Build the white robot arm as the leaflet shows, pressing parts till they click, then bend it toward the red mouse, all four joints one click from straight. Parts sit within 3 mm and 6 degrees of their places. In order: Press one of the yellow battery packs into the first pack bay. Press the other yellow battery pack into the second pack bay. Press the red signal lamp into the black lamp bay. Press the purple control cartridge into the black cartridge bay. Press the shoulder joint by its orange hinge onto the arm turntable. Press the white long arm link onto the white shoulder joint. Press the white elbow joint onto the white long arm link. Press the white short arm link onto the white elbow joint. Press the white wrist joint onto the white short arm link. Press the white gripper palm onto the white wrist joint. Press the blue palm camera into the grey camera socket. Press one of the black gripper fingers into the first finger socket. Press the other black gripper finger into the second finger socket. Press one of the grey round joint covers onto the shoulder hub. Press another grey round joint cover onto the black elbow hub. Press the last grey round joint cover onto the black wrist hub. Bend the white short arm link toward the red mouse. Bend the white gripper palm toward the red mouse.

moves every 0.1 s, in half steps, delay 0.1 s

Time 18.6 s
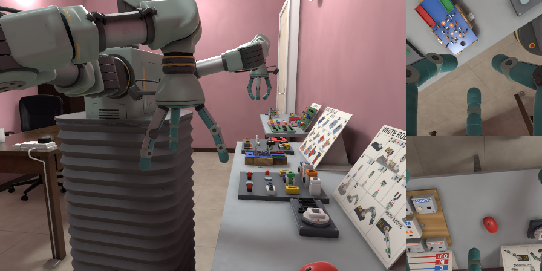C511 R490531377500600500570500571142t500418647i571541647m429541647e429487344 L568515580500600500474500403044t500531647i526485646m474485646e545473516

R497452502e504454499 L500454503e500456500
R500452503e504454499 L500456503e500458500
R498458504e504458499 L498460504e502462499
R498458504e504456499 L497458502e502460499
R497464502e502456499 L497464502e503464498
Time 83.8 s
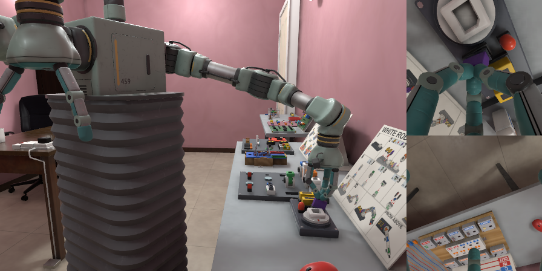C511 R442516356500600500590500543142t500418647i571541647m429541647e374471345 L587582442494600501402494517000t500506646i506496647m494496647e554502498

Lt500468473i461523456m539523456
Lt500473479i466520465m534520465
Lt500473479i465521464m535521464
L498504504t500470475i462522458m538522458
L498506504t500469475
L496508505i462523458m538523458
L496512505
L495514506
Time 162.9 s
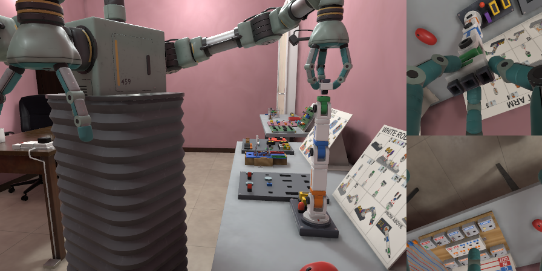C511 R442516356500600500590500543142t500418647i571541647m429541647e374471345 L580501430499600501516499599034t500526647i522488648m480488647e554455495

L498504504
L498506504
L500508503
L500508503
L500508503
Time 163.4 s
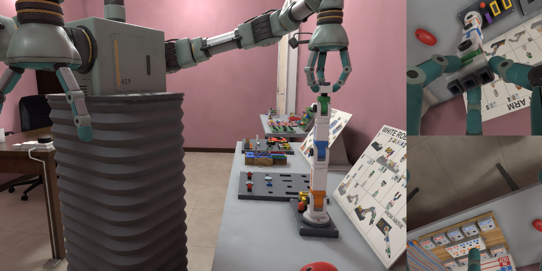C511 R442516356500600500590500543142t500418647i571541647m429541647e374471345 L580503431499600501516499599034t500526647i522488648m480488647e555456495

L498508504
L498508504
hold
hold
L498504504i493503497m505503498
L500506503t500488496i483509492m515509493
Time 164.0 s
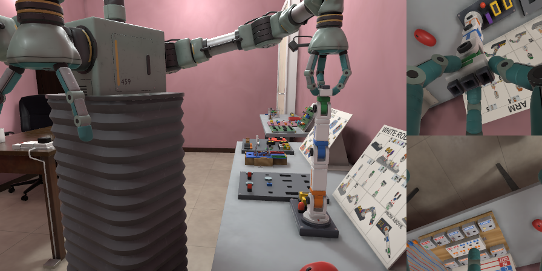C511 R442516356500600500590500543142t500418647i571541647m429541647e374471345 L580505431499600501516499599034t500526647i522488648m480488647e555458495

L500510503t500480491i474515485m524514486
L500512503t500478490i471516483m528516483
L500516503m527515483e503520490
L500518503
L500520503
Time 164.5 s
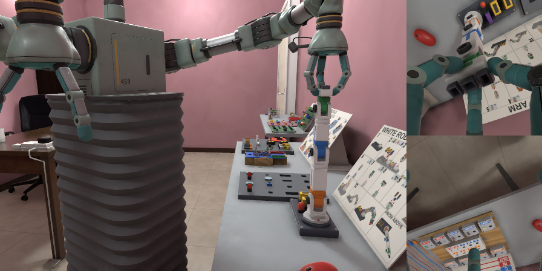C511 R442516356500600500590500543142t500418647i571541647m429541647e374471345 L579505431499600500516500599030t500525646i521489646m481490646e555459495

L500522503
L500524503
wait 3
L500514503
L500506503
L500500503
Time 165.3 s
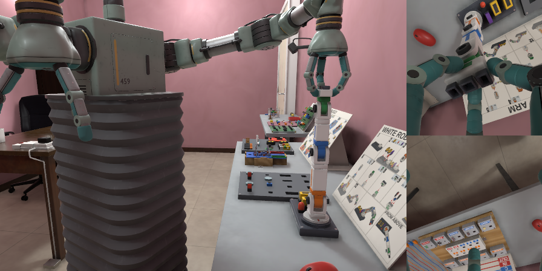C511 R442516356500600500590500543142t500418647i571541647m429541647e374471345 L580506431499600501516500599030t500524645i521490646m481490646e556460495

L500494503
L497494502
L497494502500500500500
hold
hold
hold
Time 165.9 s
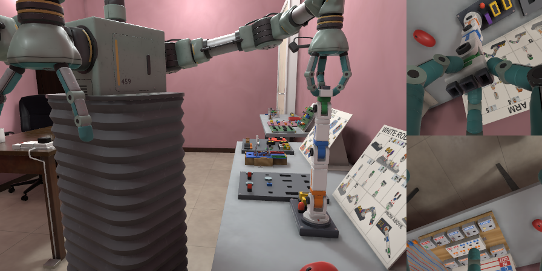C511 R442516356500600500590500543142t500418647i571541647m429541647e374471345 L580506431499600502516499599030t500524646i521490646m481490646e555459495

Lt500489496i485508493m514508493
Lt500499500i499500500m501500500
Lt500501500i501499500m499499500
Lt500502500i502499500m498499500
Lt500503499i502498499m498498499
Lt500506499i506496499m494496499
Lt500506500i505496500m494496500
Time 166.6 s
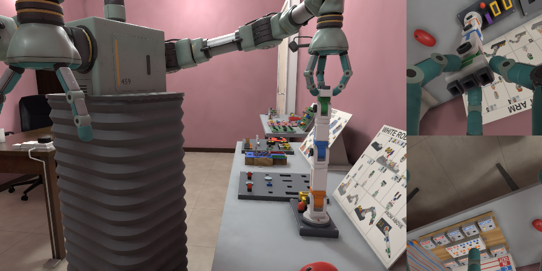C511 R442516356500600500590500543142t500418647i571541647m429541647e374471345 L580505430499600501516499599038t500528646i524488647m478488646e555459495

Lt500503501i503497500
L498480507500496500500t500500501
L498450511500490500500
L492432533500480500500
L486442568500470500500
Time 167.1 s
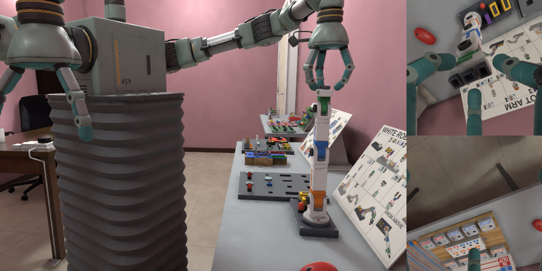C511 R442516356500600500590500543142t500418647i571541647m429541647e374471345 L580502431499600501514499599048t500532647i528484647m472485646e555456495

L479478598500462500500
L478518611500458500500
L478552611500456500500
L479570606500456500500
L480576600501458502500
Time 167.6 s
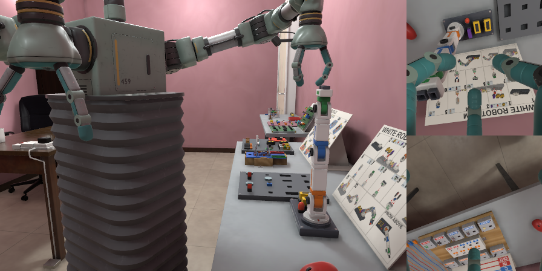C511 R442516356500600500590500543142t500418647i571541647m429541647e374471345 L575501453499600501480499598047t500532647i528484647m472485646e557451518

L479580596501458502500
L479582593500458500500
L478586591500456500500
L480588590500456500500
L482592586500458500500
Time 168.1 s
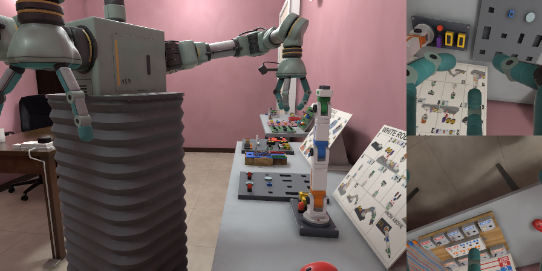C511 R442516356500600500590500543142t500418647i571541647m429541647e374471345 L570521475499600501448499585047t500532647i528484647m472485646e556461542

L483594580500458500500
L483600575500458500500
L484602569500458500500
L485606564500458500500
L487608557500458500500
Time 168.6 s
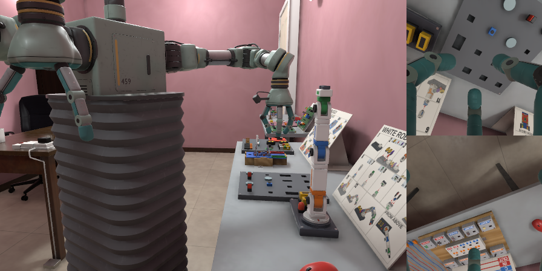C511 R442516356500600500590500543142t500418647i571541647m429541647e374471345 L567545493499600500422499562047t500532647i528484647m472485646e551473559

L489612548499456498500
L491616542499456498500
L492620533499458498500
L492612523500460497500
L495600514500466497500
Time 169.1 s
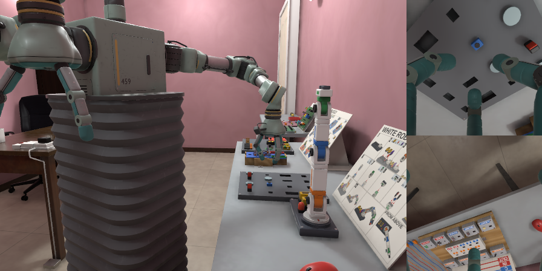C511 R442516356500600500590500543142t500418647i571541647m429541647e374471345 L565573503499600500405499531047t500532647i528484647m472485646e548484565

L496570508499474498500
L498536504
hold
hold
hold
L497518500t500496500i496502500m503501500
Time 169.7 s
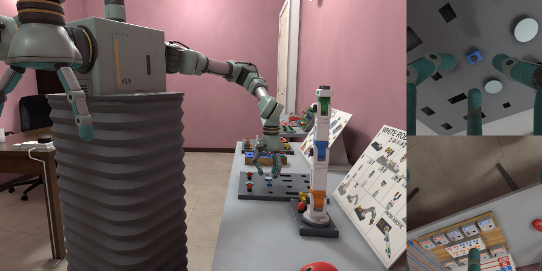C511 R442516356500600500590500543142t500418647i571541647m429541647e374471345 L565585504500600500401500517047t500532647i528484647m472485646e548490563

L497538500t500495500m504502500
L497550500t500495500i496502500
L498542501t500495500i496502500m504502500
L498524501i496502500m504502500
L498508501500500500500t500499500i499500500m501500500
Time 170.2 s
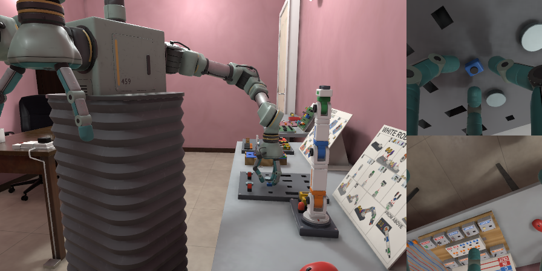C511 R442516356500600500590500543142t500418647i571541647m429541647e374471345 L565593504500600500401500517037t500526647i523487647m476487646e549494560

Lt500493497i491505496m509505496
Lt500499500i499501500m501501500
Lt500494498i493504497m507504498
Lt500495501i496502502m504503502
Lt500495501
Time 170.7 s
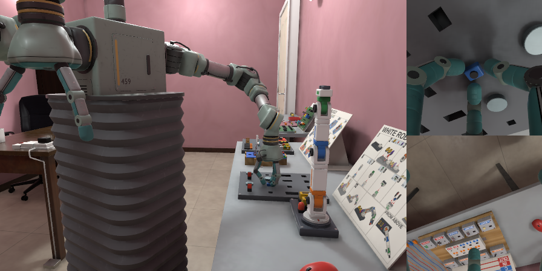C511 R442516356500600500590500543142t500418647i571541647m429541647e374471345 L564594504500600500401500517025t500521645i518490645m482490645e549495560

Li498501502
Lt500498501i497502501m503501501
Lt500497500i496502500m505501500
Lt500496500i495503499m506502500
L498500501i495503498m507502499
Lt500496499i494503497m508502497
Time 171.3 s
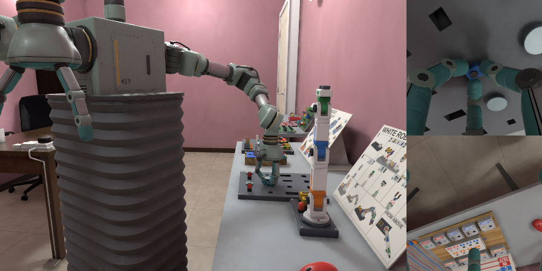C511 R442516356500600500590500543142t500418647i571541647m429541647e374471345 L564594504500600500401500517016t500516648i514492648m486492648e549495560

Lt500496497i494503495m508502495
hold
hold
hold
hold
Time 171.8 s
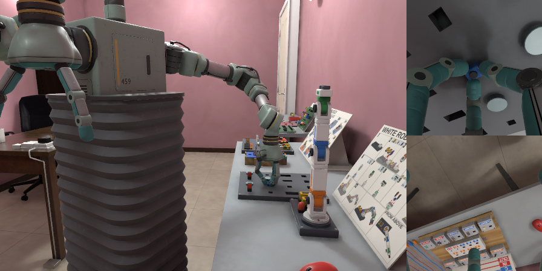C511 R442516356500600500590500543142t500418647i571541647m429541647e374471345 L565594504500600500401500517015t500515646i515492646m487492647e549495560

L498488501
L498476501
L498462501
L497450500
L499428496
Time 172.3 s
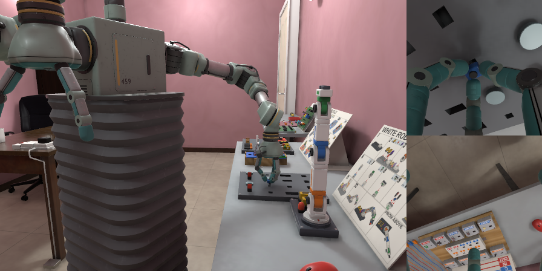C511 R442516356500600500590500543142t500418647i571541647m429541647e374471345 L564589504500600500401500517015t500515646i515492646m487491647e548493561

L502406489
L505390476
L505384464
L508384454
L509386446
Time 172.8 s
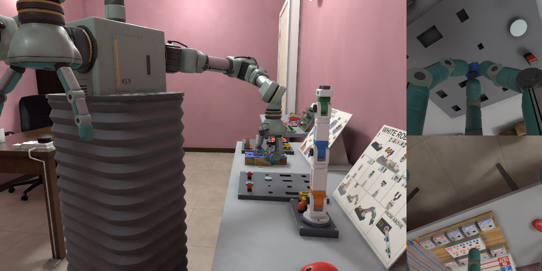C511 R442516356500600500590500543142t500418647i571541647m429541647e374471345 L565569500500600500401500517015t500515646i515492646m487491647e549485564

L512388439
Re504500499 L511392434e529444441
L511394432
L512398429503502500500
L514400425
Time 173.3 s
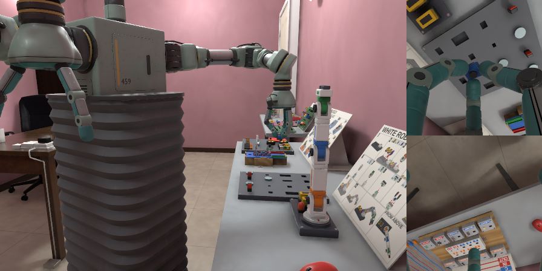C511 R442516356500600500590500543142t500418647i571541647m429541647e374471345 L568544485500600500401500517015t500515646i515492646m487491647e554473553

L514402422
L514402422
L513404420
L515404419
L515406419
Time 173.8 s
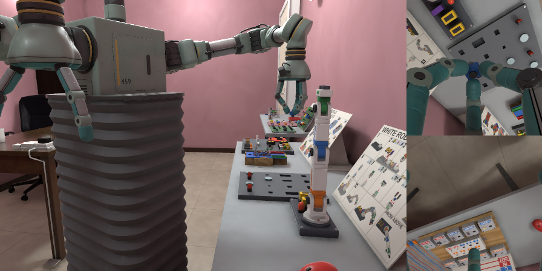C511 R442516356500600500590500543142t500418647i571541647m429541647e374471345 L572519465500600501402499518015t500515646i515492646m487491647e557459535

L516406418
L515406416
L515410416
L515416414
L516434411
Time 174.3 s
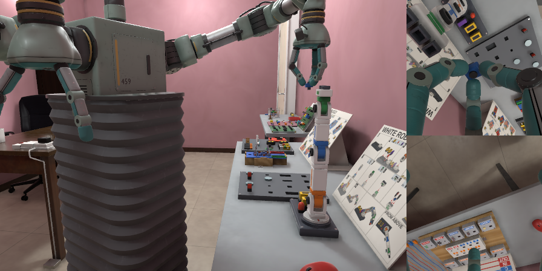C511 R442516356500600500590500543142t500418647i571541647m429541647e374471345 L576497444499600501402499518015t500515646i515492646m487491647e555445513

L517458412
L512496439
L506524468
L502528493
hold
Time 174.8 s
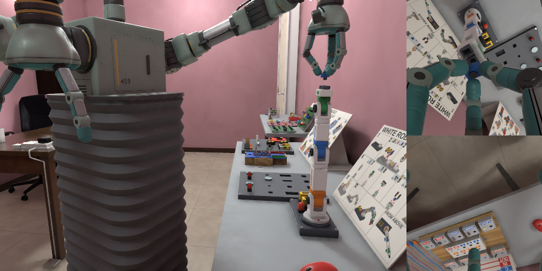C511 R442516355500600500590500543142t500418647i571541647m429541647e374471345 L579494429499600502402499518015t500515646i515492646m487491647e550443493

hold
hold
hold
hold
hold
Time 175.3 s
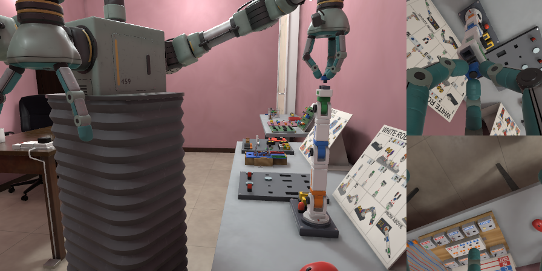C511 R442516356500600500590500543142t500418647i571541647m429541647e374471345 L579494429500600501402500518015t500515646i515492646m487491647e550444493

L500500507
hold
hold
hold
hold
L498500504506496501500
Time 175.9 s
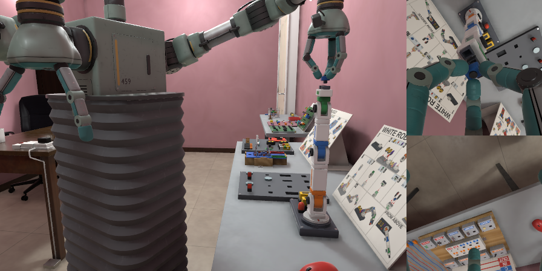C511 R442516356500600500590500543142t500418647i571541647m429541647e374471345 L579495429500600501402500518015t500515646i515492646m487491647e551444493

L498500504510490503500
L498502504508490501500
L498502504
L498504504
L499504506
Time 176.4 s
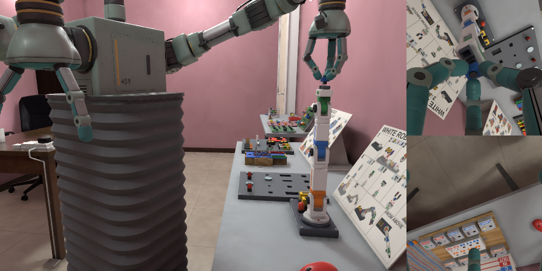C511 R442516355500600500590500543142t500418647i571541647m429541647e374471345 L579495429499600506401498513015t500515646i515492646m487491647e549444490

L499506506
L498506504
L498508504
L500506503
L498504504
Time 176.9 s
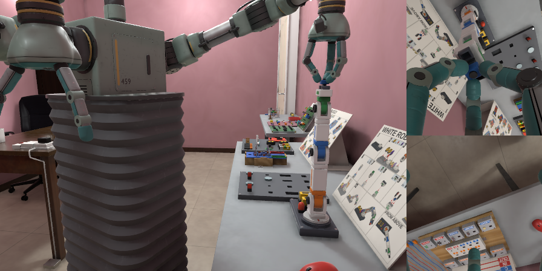C511 R442516356500600500590500543142t500418647i571541647m429541647e374471345 L579497429499600506401498513015t500515646i515492646m487491647e550445490

hold
hold
hold
L501504504t500498499i497501499m504503498
L501506504t500490495i487507493m514509492
L501510504t500482490i477512485m523514484
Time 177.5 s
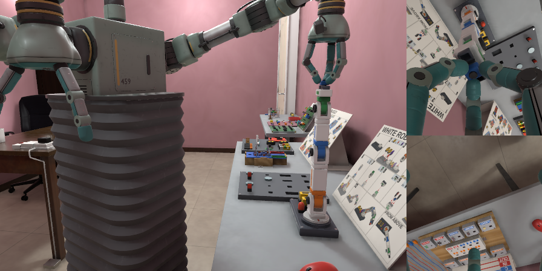C511 R442516356500600500590500543142t500418647i571541647m429541647e374471345 L579498429499600506401498513015t500515646i515492646m487491647e550445490

L501512504t500480489i474514483m526516482
L501516504m525515482
L501518504t500482490i476513484
L501520504
L501522504i476512484m525514483
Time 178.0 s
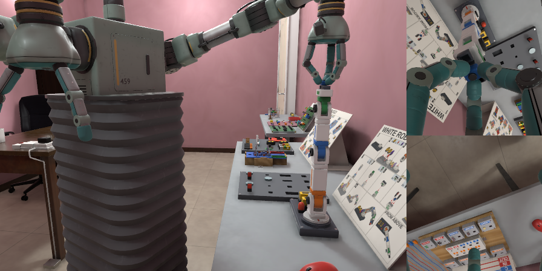C511 R442516356500600500590500543142t500418647i571541647m429541647e374471345 L579499429499600505401499513012t500513645i514494645m488493645e550446491

hold
hold
L502512503
L502504503
L502498503
L501492504
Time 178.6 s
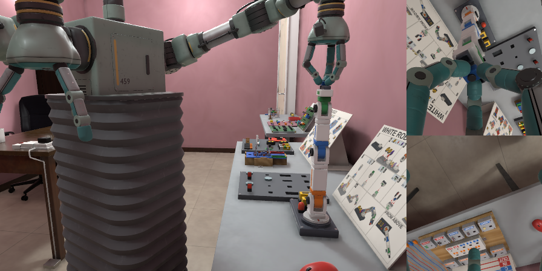C511 R442516356500600500590500543142t500418647i571541647m429541647e375471345 L579499429499600505401498513011t500512644i514494644m488493645e550446490

hold
hold
hold
Lt500491495i487506493m513508492
Lt500501500i499500500m500501500
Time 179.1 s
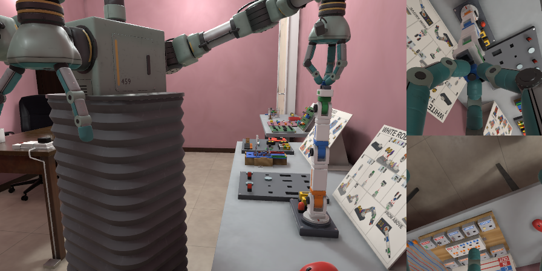C511 R442516356500600500590500543142t500418647i571541647m429541647e374471345 L579499429499600506401498513011t500512645i514494645m488493646e550446490

Lt500502500i501499500m499499500
Lt500502500i502499500m498499500
Lt500503499i502498499m498498499
Li502499499
Lt500502500
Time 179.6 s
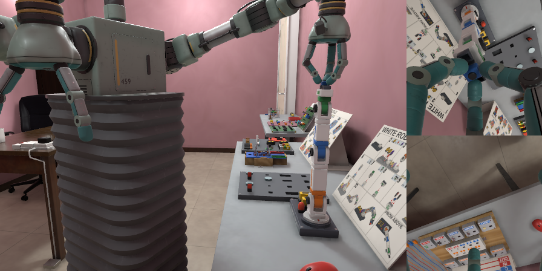C511 R442516356500600500590500543142t500418647i571541647m429541647e374471345 L579498429499600506401498513018t500516645i516493645m485492646e550446490

Lt500502501i500499500m497498500
L497482510t500503502i501498502m497498501
L493454520t500503502
L486448548t500503501i501498501
L472472583500502500500
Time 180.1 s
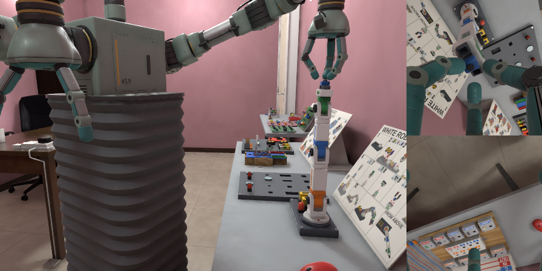C511 R442516356500600500590500543142t500418647i571541647m429541647e374471345 L579493431499600506401498513025t500520646i518490646m482490646e550444491

L464510609498502501500
L463536617t500501500
L465552613498500501500
L466560608e515542614
L463564605498500501500
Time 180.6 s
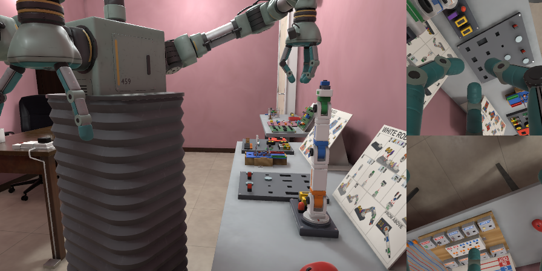C511 R442516356500600500590500543142t500418647i571541647m429541647e374471345 L571499455500600505401499514027t500522646i519489646m481489646e554442518

L463566605498502501500
L465564603
L465566603
L465568603498500501500
L465570601
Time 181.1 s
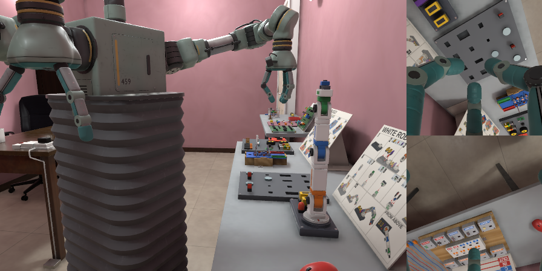C511 R442516356500600500590500543142t500418647i571541647m429541647e374471345 L563515479500600504401499515027t500522646i519489646m481489646e554453545

L467574600
L469576596500502500500
L468582591
L470586587497502500500
L471590582
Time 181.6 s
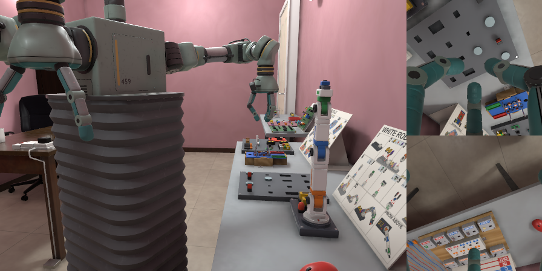C511 R442516356500600500590500543142t500418647i571541647m429541647e374471345 L556533502500600503401499516027t500522646i519489646m481489646e546467568

L473594578
L476600568
L478606561
L481612552499502498500
L487616542497502500500
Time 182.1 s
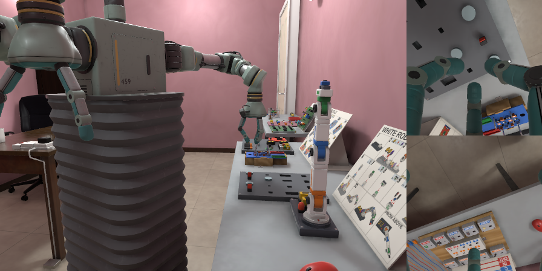C511 R442516356500600500590500543142t500418647i571541647m429541647e374471345 L550557518499600502401499516027t500522646i519489646m481489646e536477582

L490612530
L492598519
L494570509
L498536504499500498500
L498510501
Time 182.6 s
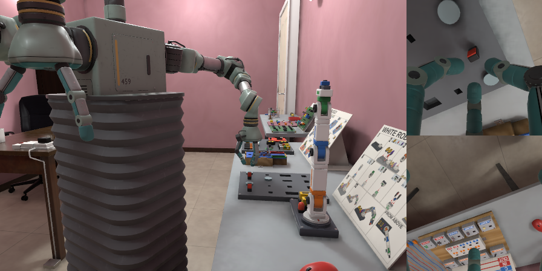C511 R442516356500600500590500543142t500418647i571541647m429541647e374471345 L549580524499600501401499517027t500522646i519489646m481489646e536483581

hold
hold
hold
hold
L499496498
L500496497
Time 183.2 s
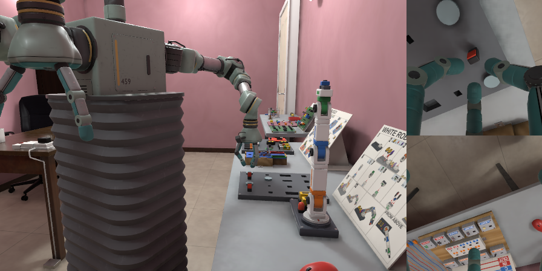C511 R442516356500600500590500543142t500418647i571541647m429541647e374471345 L549581524500600500401500517027t500522646i519489646m481489646e536484581

hold
hold
hold
L496520501
L496540501t500495498i494503497m506504497
L496550501t500498500i499501500m501500500
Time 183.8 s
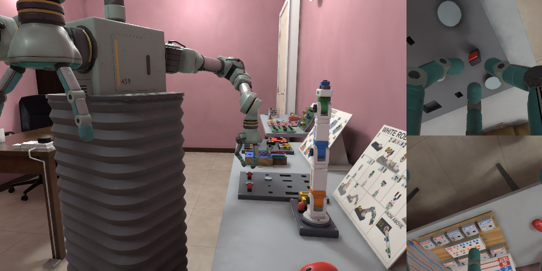C511 R442516356500600500590500543142t500418647i571541647m429541647e374471345 L549582523500600500401500517027t500522646i519489646m481489646e536484581

L498542501t500494498i493504497m508504497e519510476
L498526501t500489495i486508493m514508492e512508483
Lt500502501i502499501m497499501e507500492
Li506496504
Lt500507503i507495504m493495504
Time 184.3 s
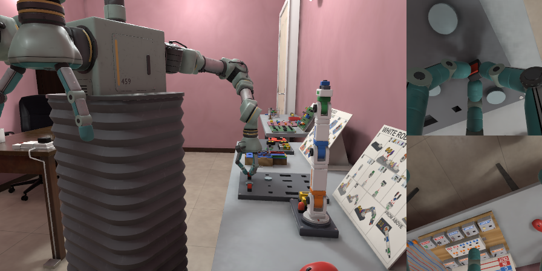C511 R442516356500600500590500543142t500418647i571541647m429541647e374471345 L549590523500600500401500517016t500517645i513493644m486493644e539487577

Lt500503501
Lt500493500i494503500m506503500
hold
Lt500494500
hold
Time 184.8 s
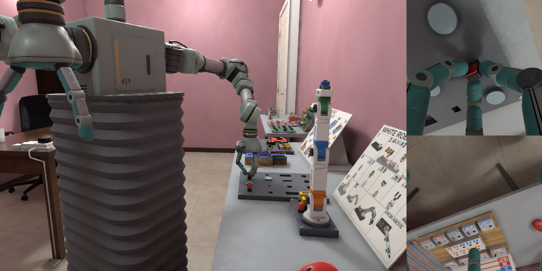C511 R442516356500600500590500543142t500418647i571541647m429541647e374471345 L549590523500600500401500517016t500515647i514492647m486492647e539487577

Lt500499500i498502499m502501500
Lt500498500i497502499m503501500
Lt500497500i496503498m504502500
Lt500496499i494503497m505502499
Lt500496498m506502498
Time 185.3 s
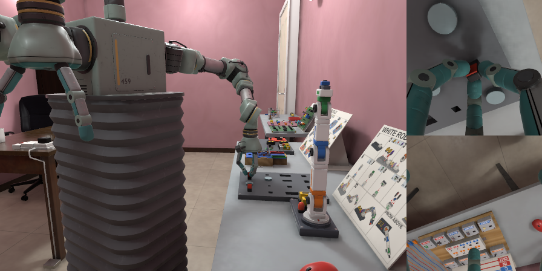C511 R442516356500600500590500543142t500418647i571541647m429541647e374471345 L548590523500600500401500517012t500514648i513493647m488493648e539487577

Lt500497497i493503496m506502496
hold
hold
hold
L498488501
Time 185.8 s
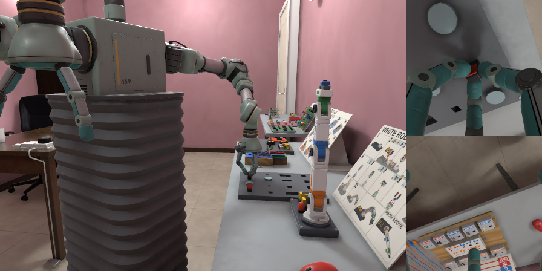C511 R442516356500600500590500543142t500418647i571541647m429541647e374471345 L549590523500600500401500517011t500513646i512493646m488493647e539487577

L498476501
L498462501
L499452498
L504436482
L511420462
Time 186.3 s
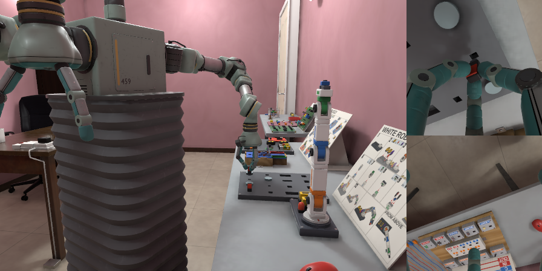C511 R442516356500600500590500543142t500418647i571541647m429541647e374471345 L549583523500600500401500517011t500513646i512493646m488493647e538484579

L519410441
L523408430
L525410424
L527412422
L527412422
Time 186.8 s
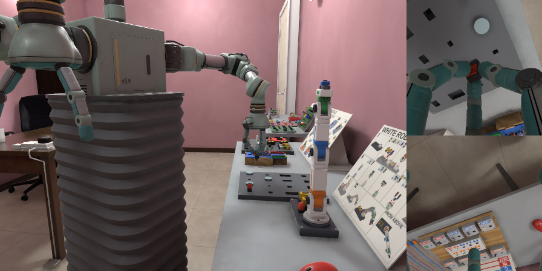C511 R442516356500600500590500543142t500418647i571541647m429541647e374471345 L553565510500600500401500517011t500513646i512493646m488493647e542480574

L526410421e542456429
L526410421
L527412422
L527412422502502499500
L526412421
